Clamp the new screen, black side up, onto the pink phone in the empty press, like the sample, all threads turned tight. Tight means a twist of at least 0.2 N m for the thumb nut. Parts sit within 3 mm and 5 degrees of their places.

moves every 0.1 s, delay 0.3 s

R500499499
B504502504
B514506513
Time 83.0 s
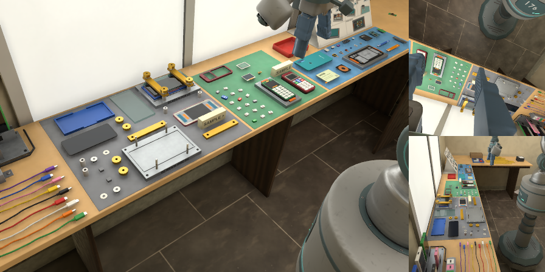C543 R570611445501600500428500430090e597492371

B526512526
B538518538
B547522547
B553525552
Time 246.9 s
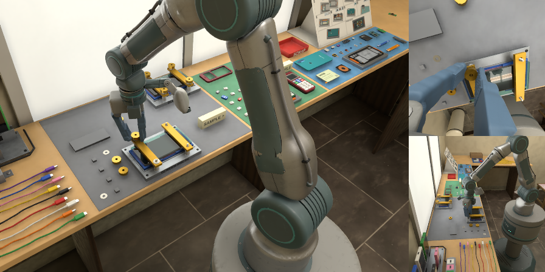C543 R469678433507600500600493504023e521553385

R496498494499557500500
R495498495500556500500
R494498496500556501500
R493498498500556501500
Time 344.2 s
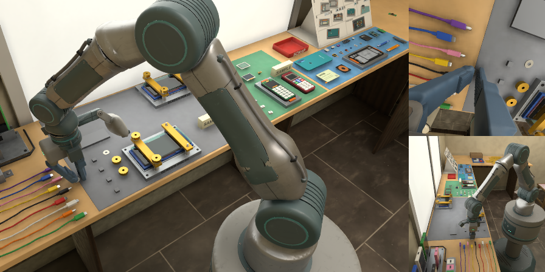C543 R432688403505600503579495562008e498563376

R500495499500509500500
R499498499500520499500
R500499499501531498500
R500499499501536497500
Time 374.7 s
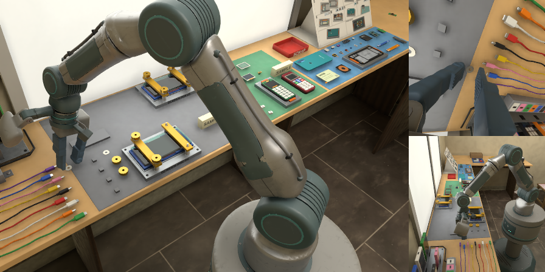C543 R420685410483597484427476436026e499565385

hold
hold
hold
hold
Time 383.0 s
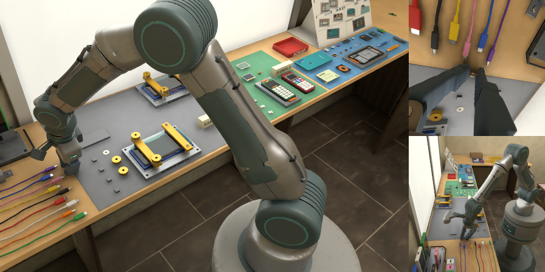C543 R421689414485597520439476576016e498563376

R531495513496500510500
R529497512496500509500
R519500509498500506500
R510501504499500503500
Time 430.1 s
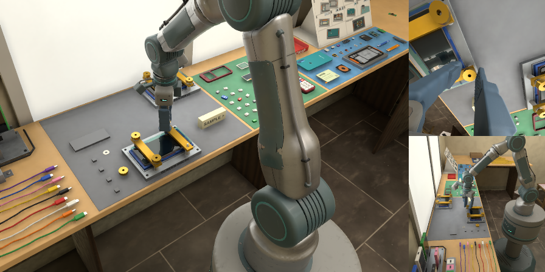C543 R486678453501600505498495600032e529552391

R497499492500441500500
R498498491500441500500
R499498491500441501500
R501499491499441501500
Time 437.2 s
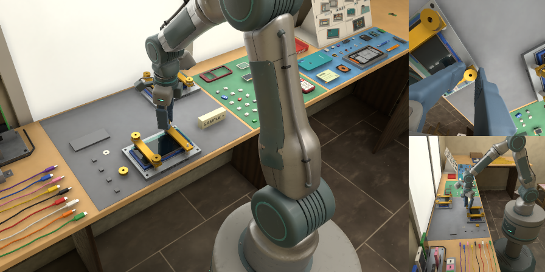C543 R487677453502600505523494597025e530552390

hold
hold
hold
R500499499500500500510
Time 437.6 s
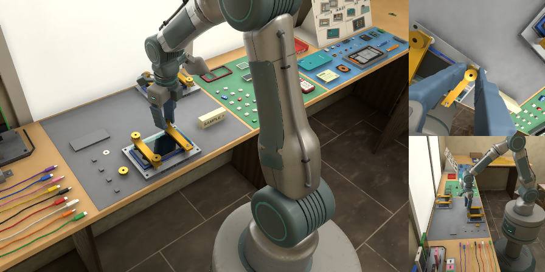C543 R488677452504600505551494586023e529552390

R500499499500500500509
hold
hold
hold
hold
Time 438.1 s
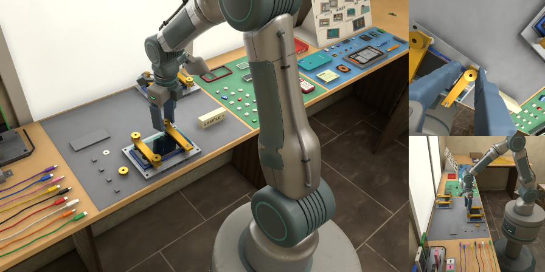C543 R488678452504600505552494585033e529552390

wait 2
R501498500
R502496500
R501490500
R500484499500498500494
R498486498500492500500
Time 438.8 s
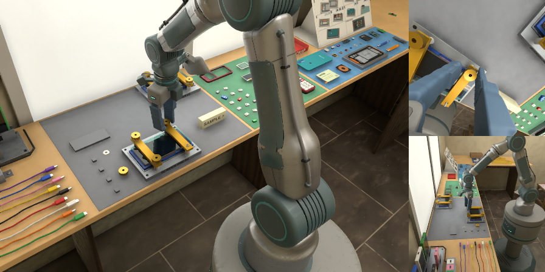C543 R488677452504600505552494585032e529552390

R496492497500484500500
R493497496500473500500
R491498495500465500500
R490498494500462500500
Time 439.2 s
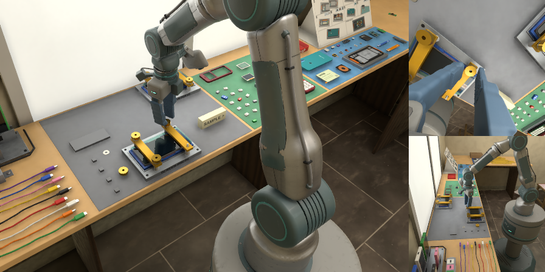C543 R488673452503600505547494588028e531551388

R490499494500461501500
R490499494500461501500
R491499494500461500500
R490499494500461500500
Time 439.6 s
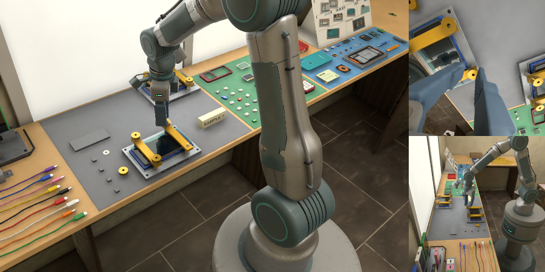C543 R483672450501600505494495600026e531550387

R490499494500461501500
R490498494500461501500
R490498493500461501500
R490499493500460500500
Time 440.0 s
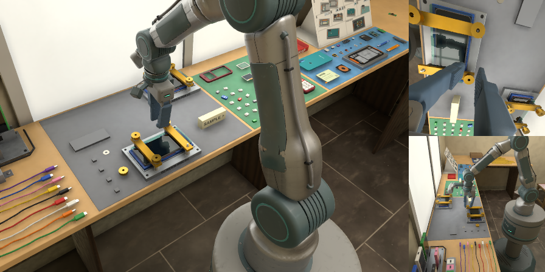C543 R479672448498600505439495579026e530550387

R491499494500460500500
R491498494500461501500
R491498494500462501500
R490499494500461500500
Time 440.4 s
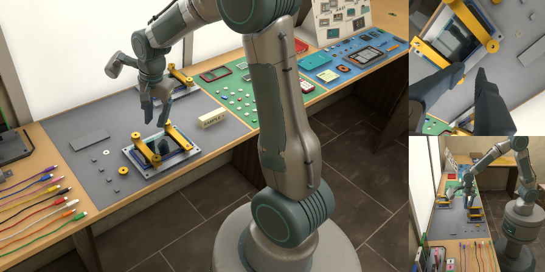C543 R475672445496600502405495531026e528551386

R490499493499461500500
R491499493499461500500
R491499494500461500500
R491499494500461500500
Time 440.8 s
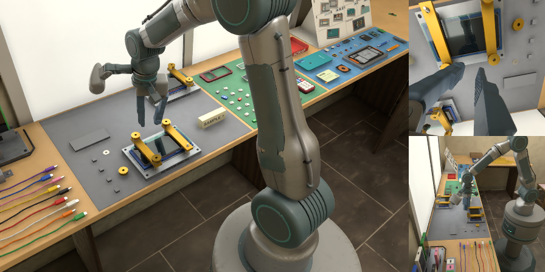C543 R470672443495600499404495473026e527551387

R491499494500461500500
R491499494500461501500
R491499494500461500500
R491498494500461500500
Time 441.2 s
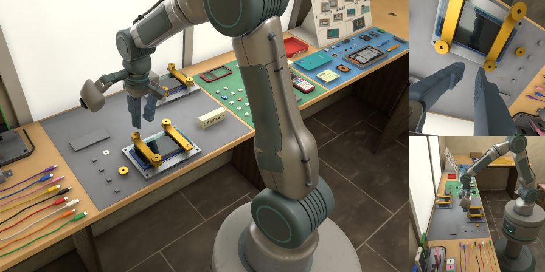C543 R466672441497600496435495424026e524553388

R491498494500461500500
R491499494500461500500
R491499494500461500500
R491499494500461500500
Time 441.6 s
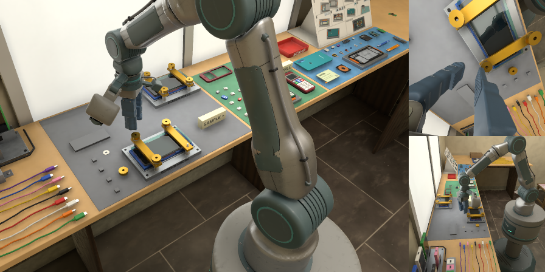C543 R462672438500600495489495401026e521554388

R491499494500461500500
R491499494500461500500
R491499495500461500500
R491498495500461500500
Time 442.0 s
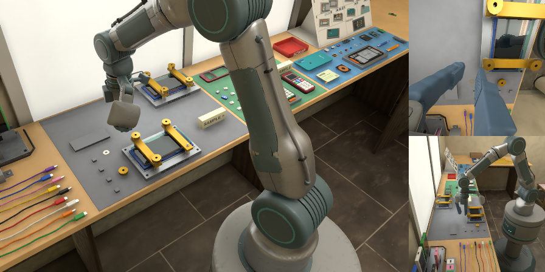C543 R459672436503600495540494408026e518555387

R491499495500461500500
R491499495500461500500
R491502495500461500500
R491512494500461500500
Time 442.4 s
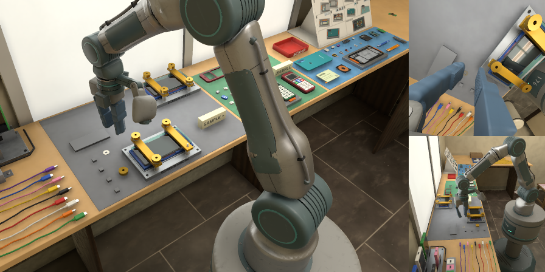C543 R454672434505600497588494453026e515556386

R491523495500462501500
R492528495500465501500
R493525496500470500500
R495515497501480500500
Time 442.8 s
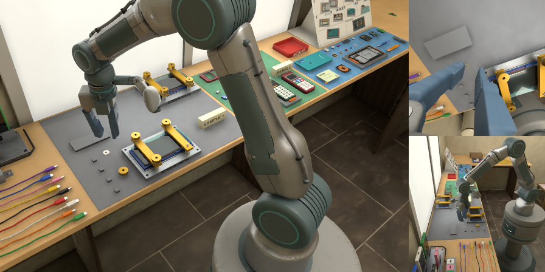C543 R450676431506600500599494510026e512558386

R498506499501490501500
hold
R501499499
R500499499500500500500
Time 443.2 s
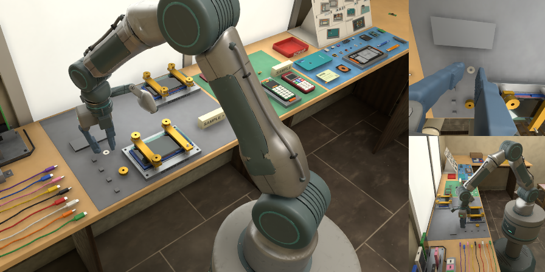C543 R447685430506600502588494547026e506561387

hold
hold
hold
hold
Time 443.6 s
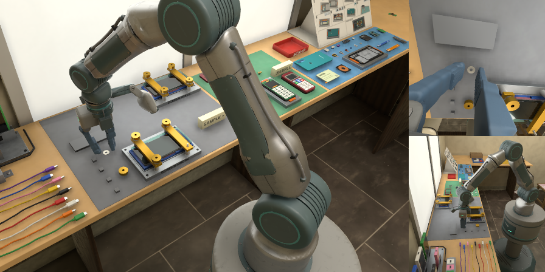C543 R447686430505600502588494548026e506561387

hold
hold
hold
R501498500
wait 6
R500501498500500500483
R499504498
R500505498
R501504499
R501504499
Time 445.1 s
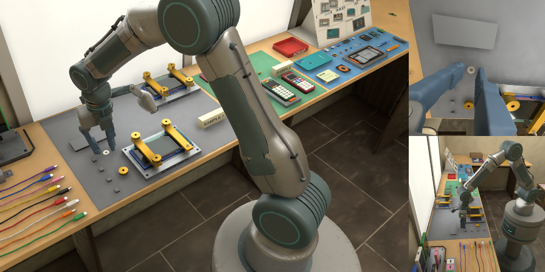C543 R447686430505600502588494548026e506561387

R500504499
R500502500
R500501500
R498501498
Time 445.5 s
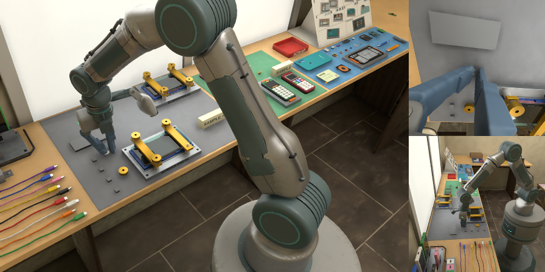C543 R447688430505600502588494548008e505562388

R494501496
R489501494
R487501492
R491500494
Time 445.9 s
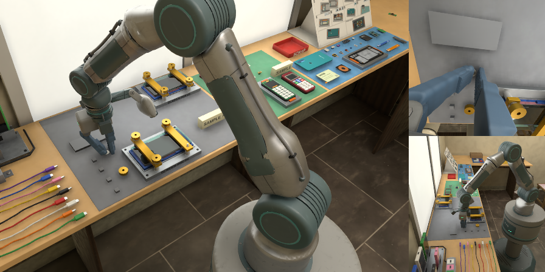C543 R447689430506600503588494548008e504563388

R495500496
hold
hold
R501499500
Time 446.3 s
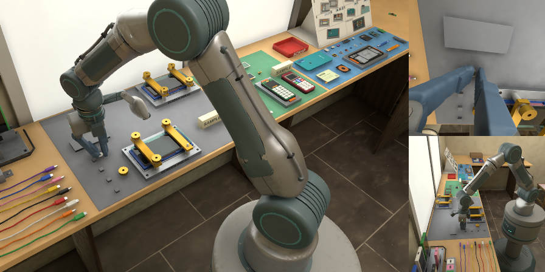C543 R442689427506600503588494548008e502564387

R502498500
R502497500
R502497500
hold
hold
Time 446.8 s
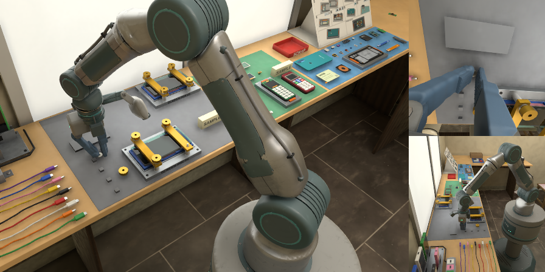C543 R442689427505600502588494548008e502564387

R500494500500500500518
R500490501500498500500
R499491503500492500500
R498495506500487500500
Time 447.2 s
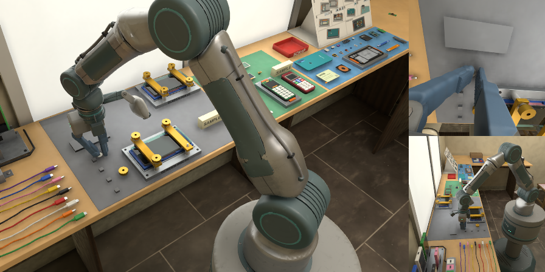C543 R442689427506600502588494548008e502564387

R498497506500489500500
R499498504500493500500
hold
hold
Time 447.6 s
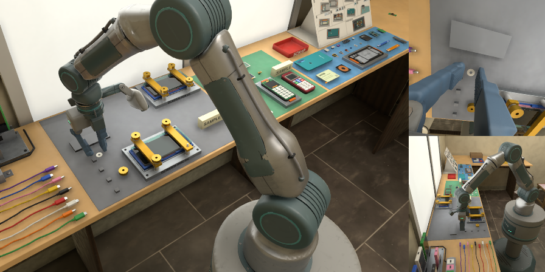C543 R441686429505600503581494559026e503563387

hold
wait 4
R500501498500500500483
R500503497
R500504497
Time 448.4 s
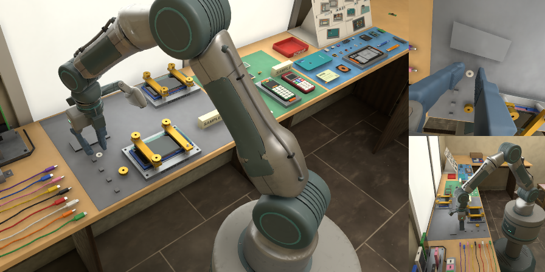C543 R441686430505600503578494562026e503564388

R501504499
R501504499
R501503499
R500502499
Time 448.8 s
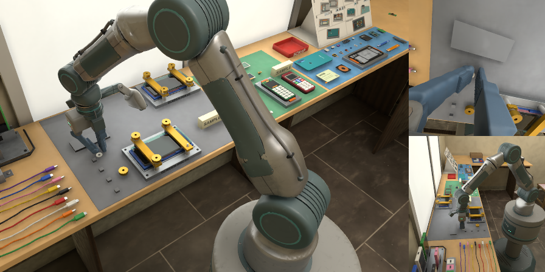C543 R441687429505600503578494562008e502564388

R500502500
R498501498
R495500496
R491500493
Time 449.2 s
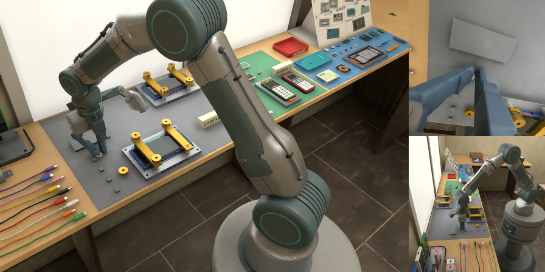C543 R441689429505600503578494562008e501565388

R488500490
R487500489
R486500488500500501500
R487500489
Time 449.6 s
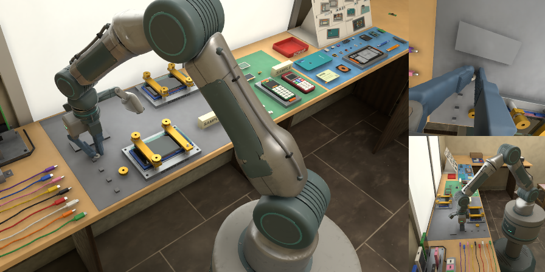C543 R438689427505600503578494562008e500565387

R487500489
R486500489
R486500489
R486500489
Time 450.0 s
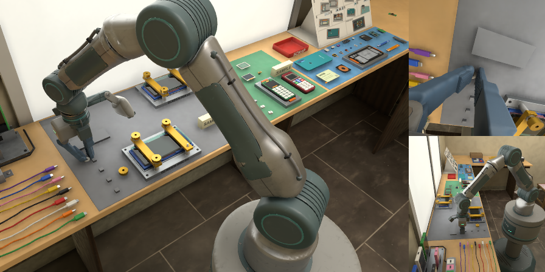C543 R432689423505600504578494562008e497567385

R487500489
R488500490
R490500492
R494500495
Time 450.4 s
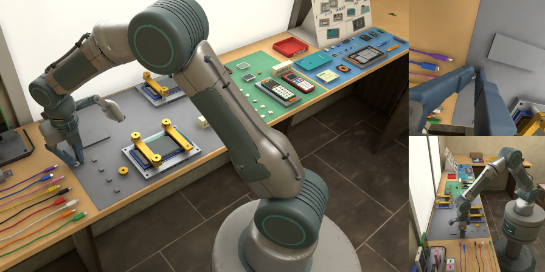C543 R427689418505600504578494562008e494568383

R497500497
hold
hold
R502498500
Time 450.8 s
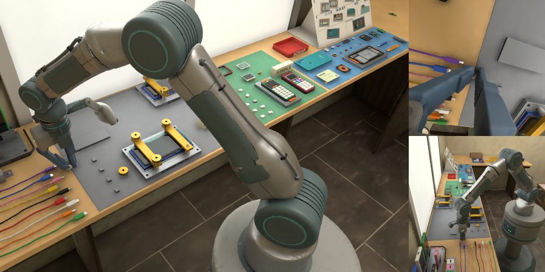C543 R423689415505600504578494562008e492570382

R503497501
hold
hold
hold
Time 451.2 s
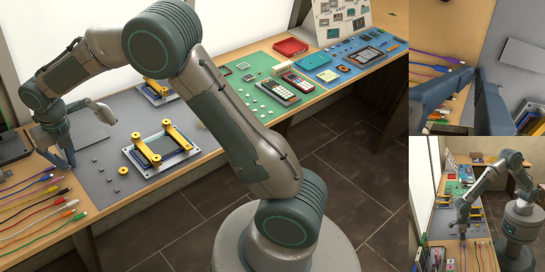C543 R423689415505600503578494562008e492570382

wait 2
R501492500
R501487500500500500518
R501489500500503500500
R501495499500509499500
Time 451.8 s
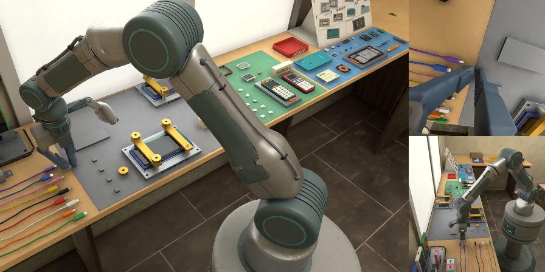C543 R423689415505600503578494562008e492569382

R500498499501520499500
R500498498501531498500
R501498497500536498500
R501499497500537498500
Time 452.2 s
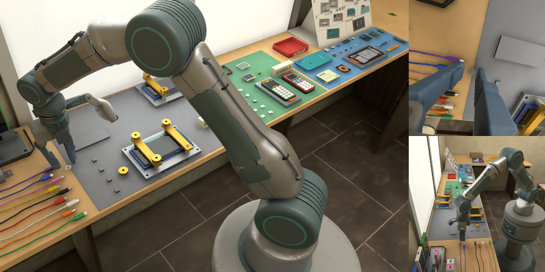C543 R423685415506600503584494554026e493568381

R501499497500537497500
R500499497500537497500
R500499497499537498500
R500499497499538498500
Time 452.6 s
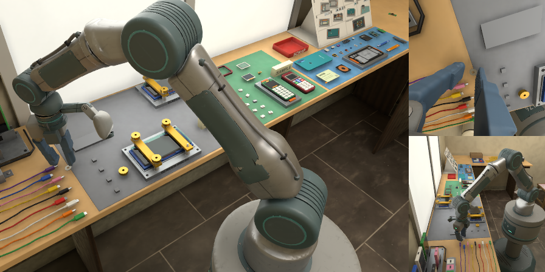C543 R423685414510600500599490503026e492570382

R500499498499538498500
R500499497498537498500
R500498497498537499500
R499499497498537499500
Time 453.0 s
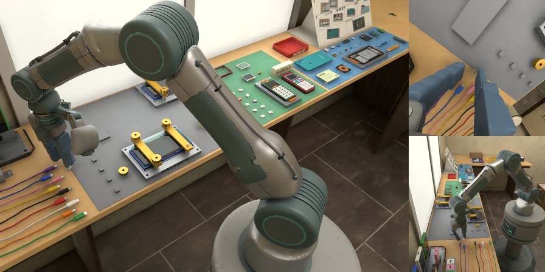C543 R423685413512599494585487449026e490572383

R499499497498537499500
R499499497498537500500
R499498497498537500500
R499498497498537500500
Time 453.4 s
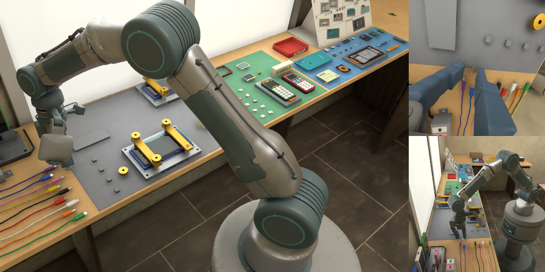C543 R422685412508599485544483412026e491572385

R498498498497537501500
R498498498497537501500
R498499498498537501500
R498499498499537501500
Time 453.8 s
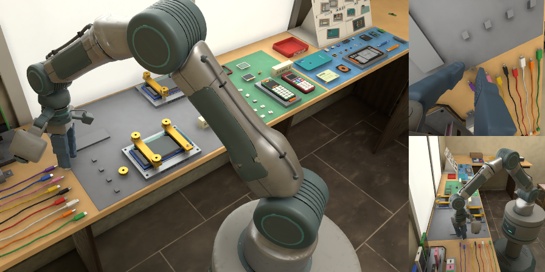C543 R421685411499598481490481402026e493570386

R499498498499533502500
R500498499499528502500
R500500499499518501500
R500502499500509500500
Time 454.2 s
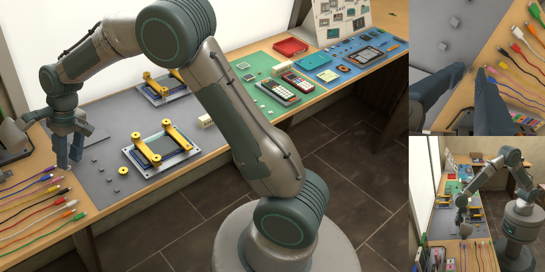C543 R420685410487597482440478423026e497567385

hold
R500499500500501501500
R501498500
R501498500500500500500
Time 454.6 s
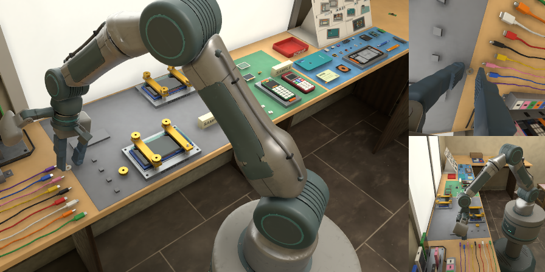C543 R420686410482597485424476440026e499565384

hold
hold
hold
R502502500500500500487
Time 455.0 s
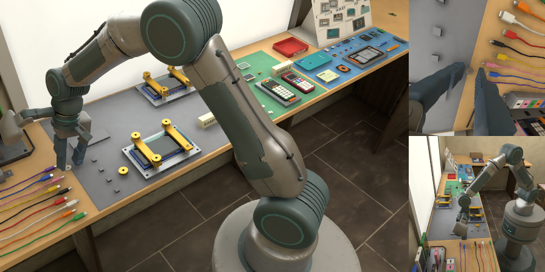C543 R420686410481597485424476440026e499565384

R503505500
R502506500
R501505500
R501505500
R501504500
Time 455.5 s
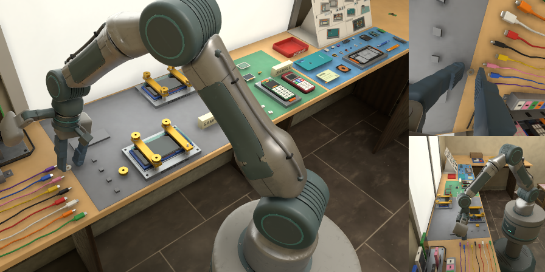C543 R420687410482597485424476440025e499565385

R502502500
R504500501
R506500503
R506500504
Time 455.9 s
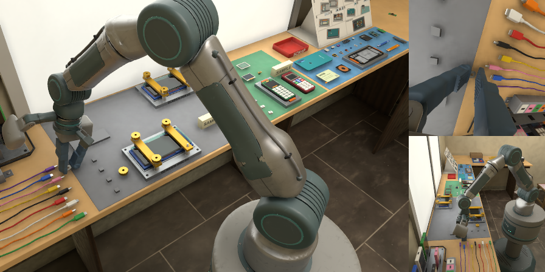C543 R420690410482597485424476440013e498566385

R505499503
R505500502501500499500
R504500501502499497500
R502500501504500494500
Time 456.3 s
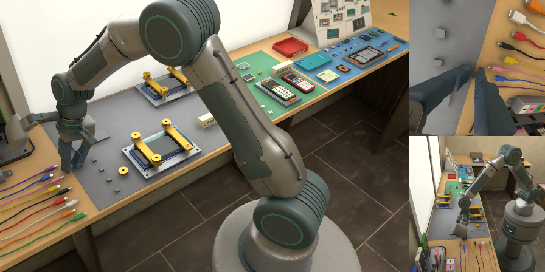C543 R422690411481597485424476440013e499566386

R502500500506500491500
R502500500508500489500
R502500500507500491500
R502500500505500494500
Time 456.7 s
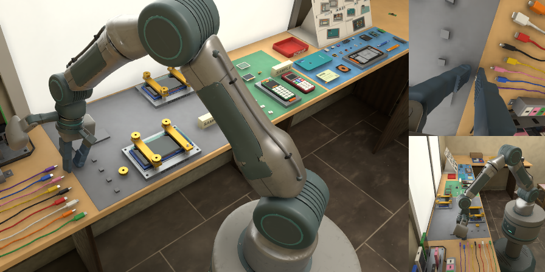C543 R423690412486598488423481439013e498566385

R502500501502500497500
hold
R501499500
R500499499
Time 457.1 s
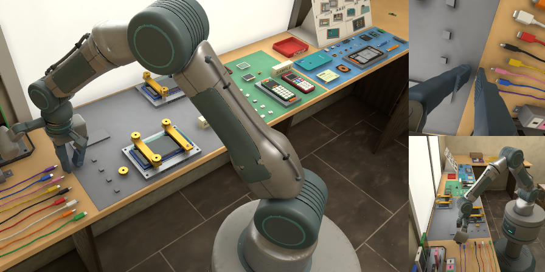C543 R423690412498600498422497438013e494568382

R499499498
R498498498
R498495498
R499493499
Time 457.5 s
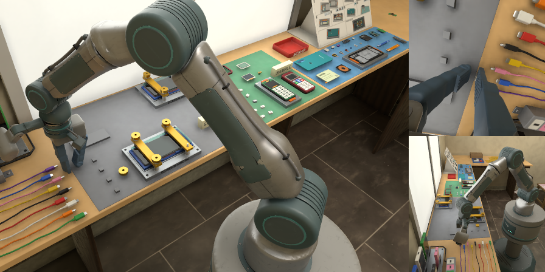C543 R423690412499600499422498438013e494568382

R501494499
R501497500
hold
hold
